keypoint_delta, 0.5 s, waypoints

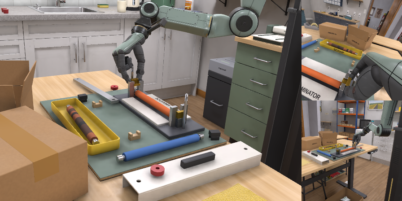R -45 336 1084, 21 92 -32, -85 1 -53, 11, tips 20 34 148, 21 75 150, 8 54 76, -13 51 68. Base. Camera 421, 2 36 93, 100 -5 0

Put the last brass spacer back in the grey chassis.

R500511499490500495509500507t502519494i503482494m500500500r500500500 B500500500
